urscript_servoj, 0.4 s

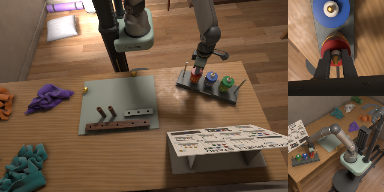R joints 33 28 -21 114 15 41 -35, 337 -357 130, 0 0 -100, -46 -89 0, 19. Torso joints 510. Base. Camera 78 -856 833, -3 47 -88, 100 -6 -6
servoj([0.5798, 0.4851, -0.3609, 1.9813, 0.2537, 0.7138, -0.6180])
rq_move(211)
set_torso([0.510])
set_base([0.000, 0.000, 0.0000])

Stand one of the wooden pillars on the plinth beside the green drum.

servoj([0.5774, 0.4789, -0.3633, 1.9807, 0.2505, 0.7198, -0.6153])
rq_move(180)
